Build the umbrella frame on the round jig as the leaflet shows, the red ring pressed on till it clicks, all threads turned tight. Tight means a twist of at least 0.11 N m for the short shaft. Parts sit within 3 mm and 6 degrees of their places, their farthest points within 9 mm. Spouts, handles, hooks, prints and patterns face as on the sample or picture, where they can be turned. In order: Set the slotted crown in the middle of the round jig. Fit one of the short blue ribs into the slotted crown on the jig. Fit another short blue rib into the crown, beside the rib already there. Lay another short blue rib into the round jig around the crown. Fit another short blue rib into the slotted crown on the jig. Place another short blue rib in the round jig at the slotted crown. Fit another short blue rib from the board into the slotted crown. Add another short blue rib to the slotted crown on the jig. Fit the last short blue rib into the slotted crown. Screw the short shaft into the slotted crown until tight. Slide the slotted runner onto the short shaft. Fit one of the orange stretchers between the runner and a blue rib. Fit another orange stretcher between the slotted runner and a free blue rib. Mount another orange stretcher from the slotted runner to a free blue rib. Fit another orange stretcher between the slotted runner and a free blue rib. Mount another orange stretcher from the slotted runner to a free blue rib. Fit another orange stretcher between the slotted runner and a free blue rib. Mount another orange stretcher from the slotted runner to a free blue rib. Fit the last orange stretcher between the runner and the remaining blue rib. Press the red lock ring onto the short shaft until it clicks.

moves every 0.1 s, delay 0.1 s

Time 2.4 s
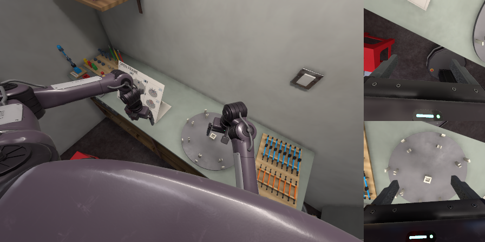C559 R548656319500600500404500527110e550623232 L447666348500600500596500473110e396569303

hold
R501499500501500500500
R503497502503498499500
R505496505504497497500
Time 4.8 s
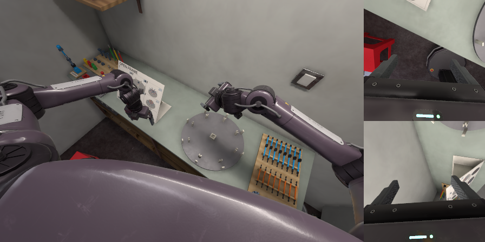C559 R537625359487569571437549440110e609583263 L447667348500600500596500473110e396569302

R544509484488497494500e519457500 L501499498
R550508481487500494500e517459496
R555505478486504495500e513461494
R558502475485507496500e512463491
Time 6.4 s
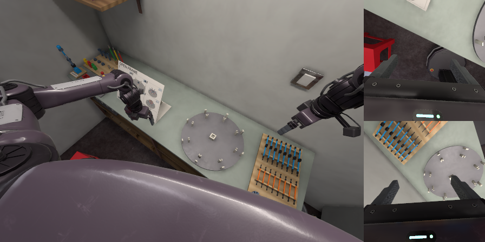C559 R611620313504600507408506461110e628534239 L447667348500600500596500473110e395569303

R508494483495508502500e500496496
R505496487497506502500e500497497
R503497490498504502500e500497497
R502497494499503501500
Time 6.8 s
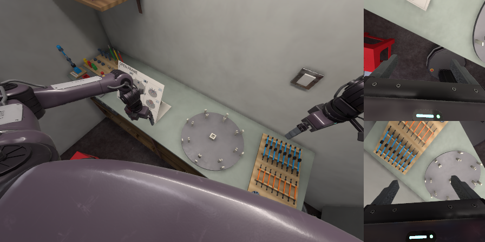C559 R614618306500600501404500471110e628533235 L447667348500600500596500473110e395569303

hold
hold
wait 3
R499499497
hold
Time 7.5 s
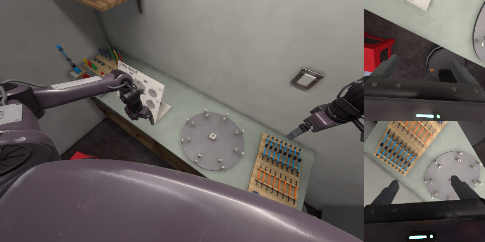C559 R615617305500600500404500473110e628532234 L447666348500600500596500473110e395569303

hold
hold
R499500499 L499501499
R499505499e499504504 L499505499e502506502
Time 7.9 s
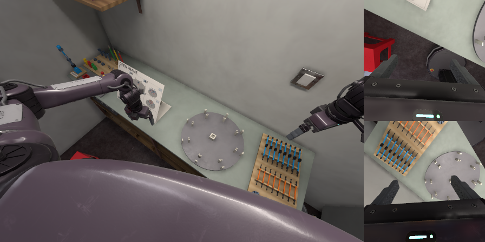C559 R615617305500600500404500473110e628532234 L447666348500600500596500473110e395569303

R499511498e499511504 L500511499e502513502
R500517498e499518503 L500516499e502519502
R500521499e499521504 L500521499e502523502
R500526499e499523504 L500526499e503526502
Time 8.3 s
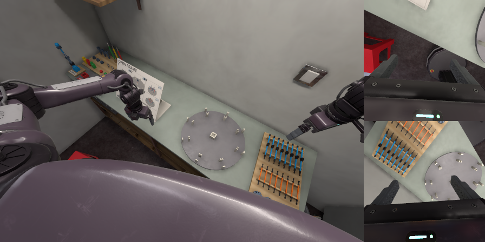C559 R615618305500600500404500473110e628531234 L447667348500600500596500473110e395567303

R499526499e500523505 L500527499e503526502
R499523499e500522504 L500523499e503523502
R500518499e499519503 L500518499e502520502
R500519498e499520503 L500519499e502521502
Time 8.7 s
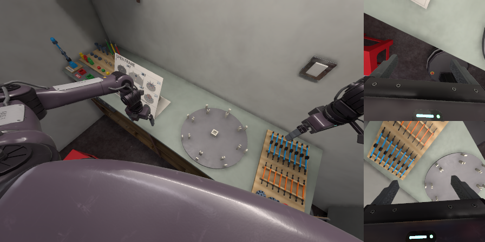C559 R615619305500600500404500473110e628532234 L447668348500600500596500473110e396568303

R499520498e499521504 L499520499e502522501
R499520499e499519504 L499520499e502521501
R500519499e499518504 L500519499e502520502
R500518499e499519503 L500518499e502520502
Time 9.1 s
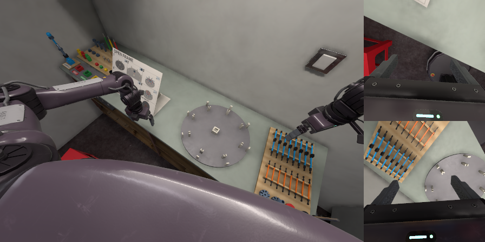C559 R615619305500600500404500473110e628532234 L446669348500600500596500473110e396568303

R500519499e499520503 L500518499e502521502
R500520499e499521503 L500520499e502522501
R499519499e499520503 L500519499e502522501
R499515498e499518503 L500515499e501520501
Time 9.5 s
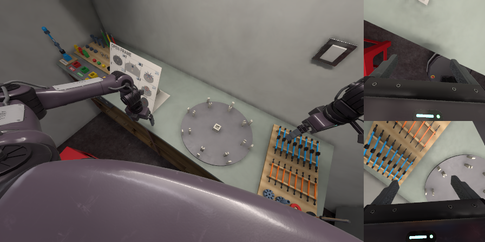C559 R615619305500600500404500473110e628532234 L447668348500600500596500473110e396568303

R500509498e499514503 L499509499e500515501
R500503499 L499503499
hold
hold
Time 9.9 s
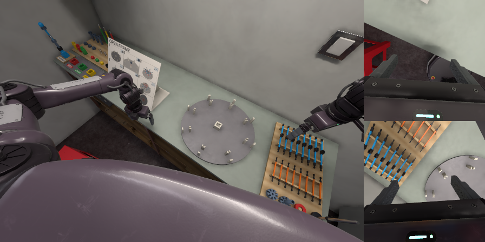C559 R615617305500600500404500473110e628532234 L447666348500600500596500473110e395569303

hold
hold
R499502496500500500460
R497506491500500500460
R494515478500500500460 L500500499
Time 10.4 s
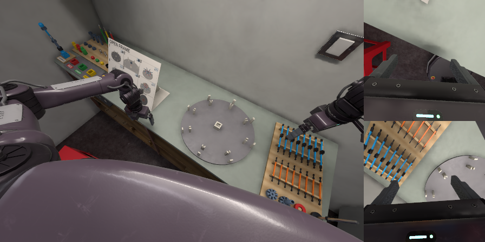C559 R615618305500600500404500473110e629533234 L447666348500600500596500473110e395569303

R491525465
R488535453
R486541446
R484544442500500500460
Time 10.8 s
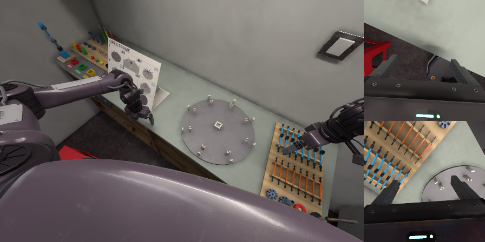C559 R611628291500600500404500473103e631540222 L447667348500600500596500473110e395569303

R484544443500500500467
R485543447e493517462
R488541454e493506472
R492537467e498500488
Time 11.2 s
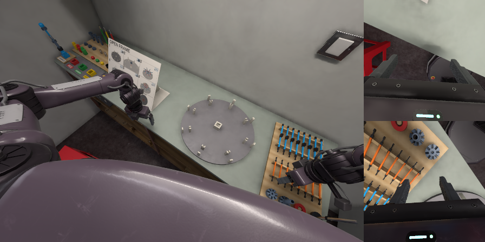C559 R604648267500600500404500473056e628552203 L447667349500600500596500473110e395569303

R495531480e501498502
R497518491
R499506497
hold
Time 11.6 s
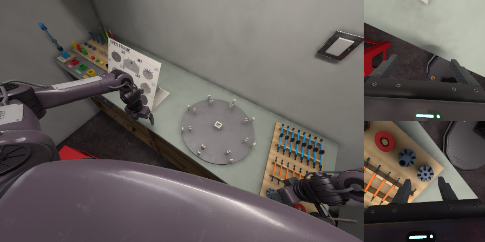C559 R602661257500600500404500473056e628551200 L447667349500600500596500473110e396569303

hold
hold
hold
R498502500500499500500
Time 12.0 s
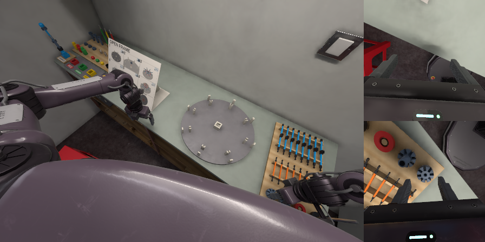C559 R602661257500600500404500473056e628551200 L447667349500600500596500473110e396569303

R497506500
R498514499
R499522499
R500525500
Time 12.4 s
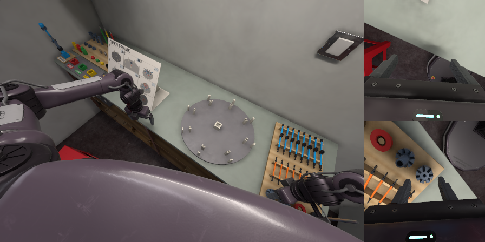C559 R601665257500600500404500472056e629551203 L447667349500600500596500473110e396569303

R500523500
R499516499
R499508499501500500460
R500503499501500500460
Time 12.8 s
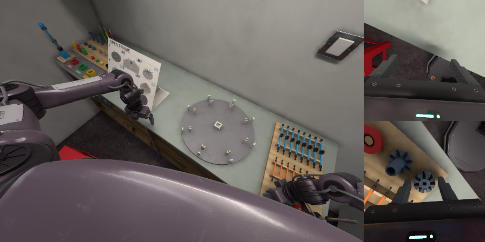C559 R601674257500600500404500472056e630553211 L447667348500600500596500473110e395569303

R500500499500500500460
hold
R499499500500500499460
R499499499500500499490
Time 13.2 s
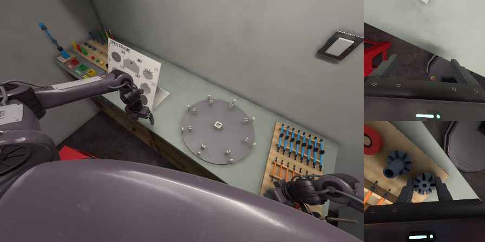C559 R601675258500600500404500472043e630553211 L447667349500600500596500473110e396569303

R500498498500500500490
R500493499500500500490
R499486501
R496481506
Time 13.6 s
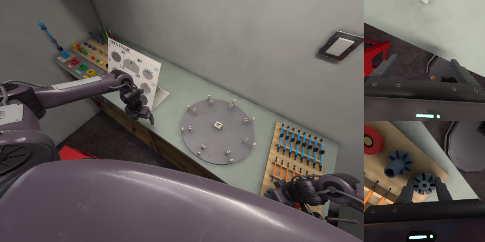C559 R601674257500600500404500472043e630553210 L447667348500600500596500473110e395569303

R491480514
R483486528500501500500
R476492542500502500500e503511550
R471494552500502500500e500512562
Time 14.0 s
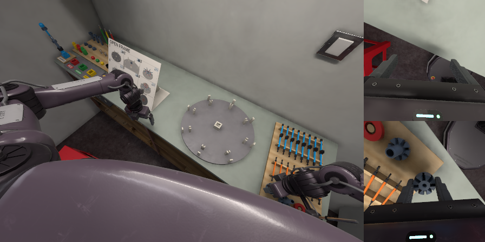C559 R597667265500600500404501473043e630553215 L447667349500600500596500473110e396569304

R467494556500502501500e493510568
R467493558500503500500e487506569
R466493557500503500500
R466493557500502500500
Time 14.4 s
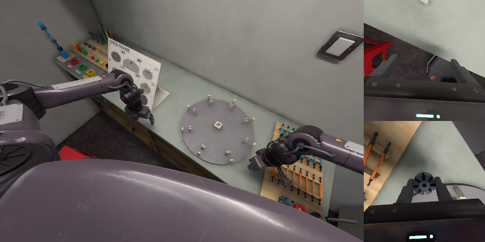C559 R584664289500600500403500477043e628557242 L447667348500600500596500473110e395569303

R467493557501502500500
R467493557501502500500
R467493557500502500500e461503549
R468494557500503500500e456501547
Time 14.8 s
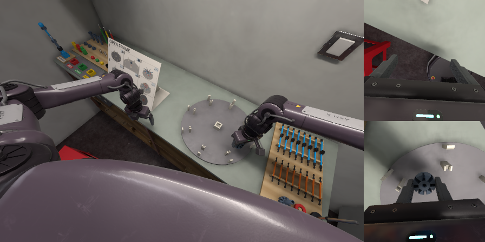C559 R569661314500600500402500480043e616560267 L447667348500600500596500473110e395569303

R469495555e454502540
R474502545501502500500e456505532
R480510534
R489513520
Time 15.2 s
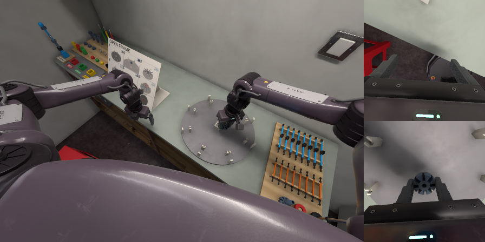C559 R556660338500600499401500484043e597561284 L447667348500600500596500473110e396569302

R497510508
R500505501
hold
hold
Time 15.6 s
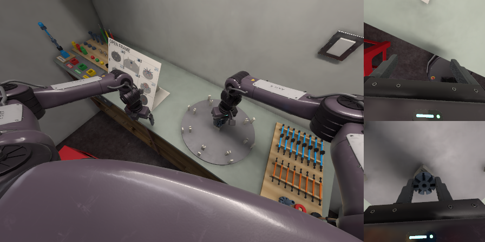C559 R553665344500600500401500484043e590564288 L447667348500600500596500473110e396569302

hold
hold
hold
R502500499
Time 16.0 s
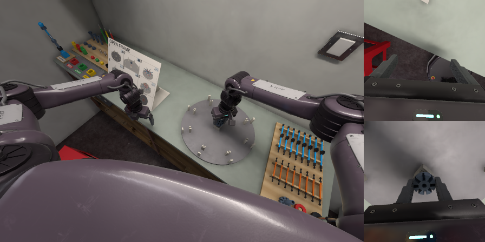C559 R553665344500600500401500484043e590564288 L447667348500600500596500473110e396569302

hold
R502499498
hold
hold
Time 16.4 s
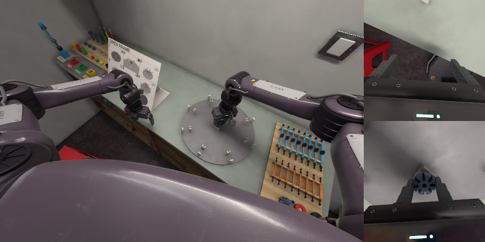C559 R553665344500600500401500484043e590564288 L447667348500600500596500473110e396569302

R500499499500501500500
R500500499
R500502498501500501500
R500505498
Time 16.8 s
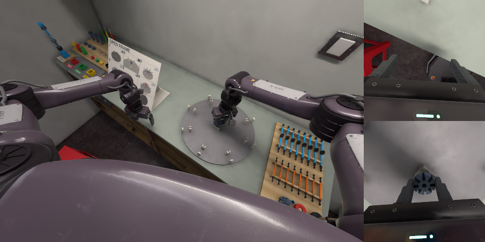C559 R553665344500600500401500485043e590564288 L447667348500600500596500473110e396569302

R501509498
R501510498
R500507498501500500500
R500504499
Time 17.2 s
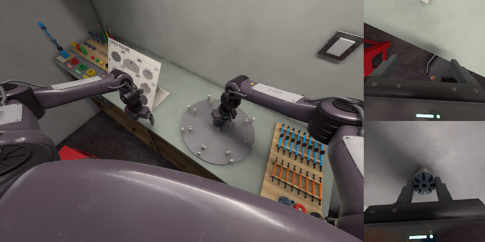C559 R553669344499600501401500484043e589566287 L447667348500600500596500473110e396569302

hold
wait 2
R501501499500500500513
hold
hold
